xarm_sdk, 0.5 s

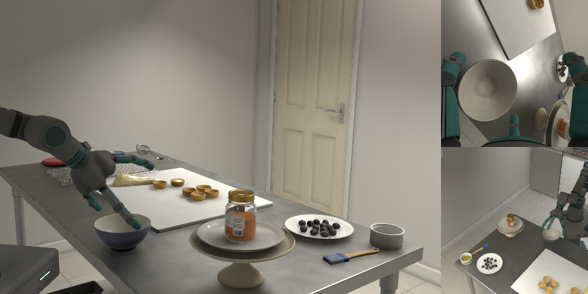R 316 277 133, 44 58 -69, 90 -25 36, 184, tips 0 -107 178, 92 53 178, -92 54 178. Camera 735 -858 507, -14 97 -19, 99 15 1
arm.set_servo_cartesian([316.3, 277.3, 132.6, 152.2, -38.9, 93.0])
arm.set_gripper_position(850)
arm.move_thumb(0.0, -106.7, 178.0)
arm.move_index(92.2, 53.4, 178.3)
arm.move_middle(-92.5, 53.6, 178.4)

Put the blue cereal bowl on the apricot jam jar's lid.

arm.set_servo_cartesian([328.1, 286.9, 101.7, 152.2, -38.9, 93.0])
arm.move_index(92.1, 53.9, 177.9)
arm.move_middle(-92.0, 53.7, 178.0)
